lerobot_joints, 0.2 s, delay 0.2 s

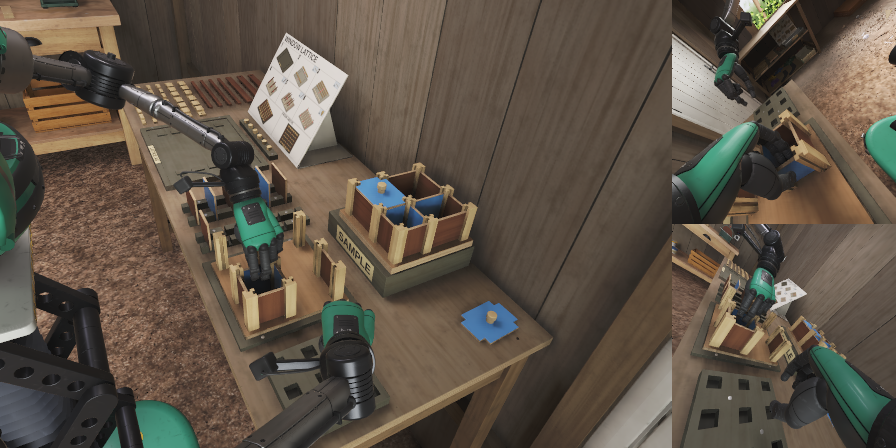R joints 30 75 -54 99 134 -35 -80, 442 -254 112, 18 30 -94, 46 82 35, 19, tips 15 23 125, 15 71 125, 6 43 74, -10 41 66, -21 39 59. L joints 62 36 -85 98 85 -47 -37, 400 -18 86, 4 -3 -100, 0 100 -3, 17, tips 15 -31 124, 24 -63 125, 7 -63 125, -10 -41 61, -22 -39 56. Torso joints 362. Base. Camera 190 -638 703, 42 67 -61, 87 -48 6
{"right_j1.pos": 30.3, "right_j2.pos": 74.6, "right_j3.pos": -54.1, "right_j4.pos": 99.1, "right_j5.pos": 134.2, "right_j6.pos": -34.6, "right_j7.pos": -80.5, "right_grip.pos": 20, "right_thumb_x.pos": 15.0, "right_thumb_y.pos": 23.0, "right_thumb_z.pos": 124.5, "right_index_x.pos": 14.8, "right_index_y.pos": 70.6, "right_index_z.pos": 125.1, "right_middle_x.pos": 5.9, "right_middle_y.pos": 43.4, "right_middle_z.pos": 74.3, "right_ring_x.pos": -10.1, "right_ring_y.pos": 40.7, "right_ring_z.pos": 65.6, "right_little_x.pos": -21.1, "right_little_y.pos": 39.5, "right_little_z.pos": 59.3, "left_j1.pos": 61.7, "left_j2.pos": 35.7, "left_j3.pos": -84.9, "left_j4.pos": 98.1, "left_j5.pos": 84.8, "left_j6.pos": -46.9, "left_j7.pos": -37.0, "left_grip.pos": 18, "left_thumb_x.pos": 15.0, "left_thumb_y.pos": -30.8, "left_thumb_z.pos": 124.4, "left_index_x.pos": 23.6, "left_index_y.pos": -62.6, "left_index_z.pos": 124.9, "left_middle_x.pos": 6.7, "left_middle_y.pos": -63.1, "left_middle_z.pos": 125.0, "left_ring_x.pos": -9.8, "left_ring_y.pos": -40.7, "left_ring_z.pos": 60.9, "left_little_x.pos": -21.7, "left_little_y.pos": -38.9, "left_little_z.pos": 56.4, "t1.pos": 362.0, "forward.pos": 0.0, "left.pos": 0.0, "turn_left.pos": 0.0}

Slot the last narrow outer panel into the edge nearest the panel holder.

{"right_j1.pos": 30.3, "right_j2.pos": 74.6, "right_j3.pos": -54.1, "right_j4.pos": 99.1, "right_j5.pos": 134.2, "right_j6.pos": -34.6, "right_j7.pos": -80.5, "right_grip.pos": 20, "right_thumb_x.pos": 15.1, "right_thumb_y.pos": 23.1, "right_thumb_z.pos": 124.5, "right_index_x.pos": 14.7, "right_index_y.pos": 70.6, "right_index_z.pos": 125.4, "right_middle_x.pos": 5.7, "right_middle_y.pos": 43.6, "right_middle_z.pos": 74.6, "right_ring_x.pos": -10.1, "right_ring_y.pos": 40.6, "right_ring_z.pos": 65.6, "right_little_x.pos": -21.6, "right_little_y.pos": 39.5, "right_little_z.pos": 58.8, "left_j1.pos": 63.5, "left_j2.pos": 36.2, "left_j3.pos": -85.8, "left_j4.pos": 99.0, "left_j5.pos": 85.7, "left_j6.pos": -46.9, "left_j7.pos": -36.2, "left_grip.pos": 18, "left_thumb_x.pos": 14.5, "left_thumb_y.pos": -31.2, "left_thumb_z.pos": 124.5, "left_index_x.pos": 23.6, "left_index_y.pos": -62.2, "left_index_z.pos": 125.1, "left_middle_x.pos": 6.7, "left_middle_y.pos": -63.3, "left_middle_z.pos": 125.0, "left_ring_x.pos": -9.8, "left_ring_y.pos": -40.7, "left_ring_z.pos": 64.3, "left_little_x.pos": -20.6, "left_little_y.pos": -39.0, "left_little_z.pos": 59.8, "t1.pos": 362.1, "forward.pos": 0.0, "left.pos": 0.0, "turn_left.pos": 0.0}
